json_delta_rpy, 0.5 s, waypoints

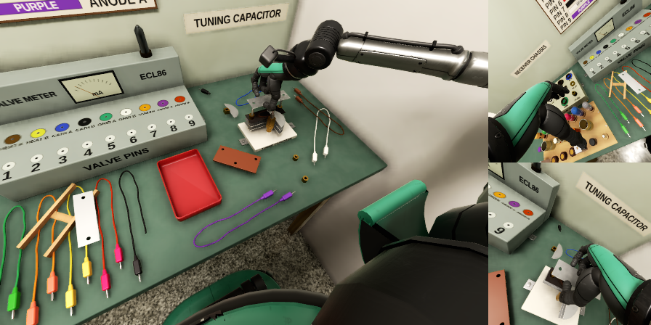R 508 -310 903, 0 14 -99, 100 -1 0, 19, tips 17 22 107, 17 70 107, 6 44 66, -10 42 59, -22 41 53. L 320 378 1071, 0 0 -100, -100 0 0, 96, tips 15 12 123, 21 -106 124, 4 -106 125, -13 -107 122, -28 -104 102. Base. Head -28 47. Camera 134 -37 1260, 49 -32 -81, -46 -89 7

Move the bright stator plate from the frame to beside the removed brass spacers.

{"right": {"position": {"x": -23.0, "y": -3.0, "z": 21.6}, "rotation": {"roll": 0.0, "pitch": 0.0, "yaw": 8.7}, "grip": 0.05, "thumb": {"thumb_x": 0.1, "thumb_y": 2.7, "thumb_z": -1.2}, "index": {"index_x": 1.0, "index_y": -3.4, "index_z": -0.7}, "middle": {"middle_x": 0.0, "middle_y": 0.0, "middle_z": 0.8}, "ring": {"ring_x": 0.7, "ring_y": -0.6, "ring_z": 0.8}, "little": {"little_x": 0.5, "little_y": 0.0, "little_z": -0.2}}, "left": {"position": {"x": 0.3, "y": 0.1, "z": -0.4}}, "base": {"forward": 0.2, "left": -0.2, "turn_left": 0.0}}
